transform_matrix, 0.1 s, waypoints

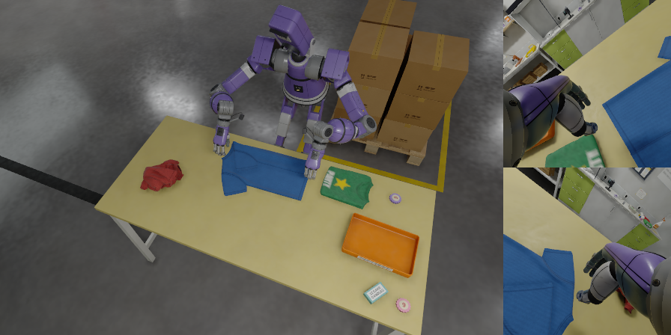R 565 -220 166, -7 0 -100, 100 1 -7, 40, tips 15 20 124, 21 74 125, 4 74 125, -12 75 122. L 546 219 160, -7 0 -100, -100 0 7, 39, tips 15 -20 124, 21 -74 125, 4 -74 125, -12 -74 122. Base. Camera 1470 370 1432, -53 -27 -80, -38 92 -5
right matrix: -0.007 0.997 -0.072 0.565 1.000 0.007 0.000 -0.220 0.000 -0.072 -0.997 0.166; gripper: 0.040; thumb: 0.015 0.020 0.124; index: 0.021 0.074 0.125; middle: 0.004 0.074 0.125; ring: -0.012 0.075 0.122
left matrix: 0.001 -0.997 -0.071 0.546 -1.000 -0.002 0.003 0.219 -0.003 0.071 -0.997 0.160; gripper: 0.039; thumb: 0.015 -0.020 0.124; index: 0.021 -0.074 0.125; middle: 0.004 -0.074 0.125; ring: -0.012 -0.074 0.122
base: 0.000 0.000 0.000

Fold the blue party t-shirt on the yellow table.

right matrix: -0.003 0.996 -0.090 0.632 1.000 0.003 0.000 -0.188 0.000 -0.090 -0.996 0.129; thumb: 0.015 0.019 0.124
left matrix: 0.002 -0.997 -0.082 0.578 -1.000 -0.002 0.000 0.197 -0.001 0.082 -0.997 0.117; gripper: 0.033; thumb: 0.015 -0.025 0.124; index: 0.021 -0.071 0.125
